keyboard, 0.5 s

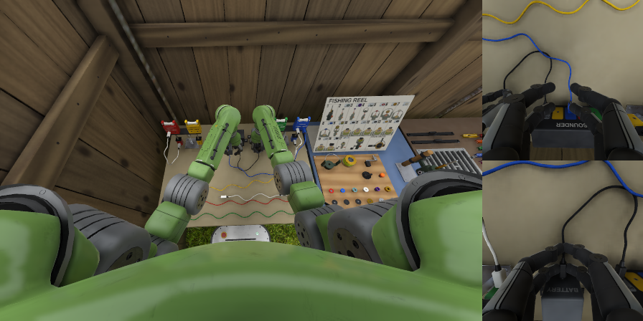R 95 776 464, 0 100 -5, -100 0 -8, 0, tips 18 -3 147, 18 6 148, -18 11 145, -18 -11 145. L -48 714 415, 1 100 2, -100 1 -3, 22, tips 18 19 147, 18 -19 146, -18 -19 147, -18 19 147. Base. Camera 816, 0 89 45, 100 0 0

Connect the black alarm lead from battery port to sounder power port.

R> r1 w5 ring 0 0 1
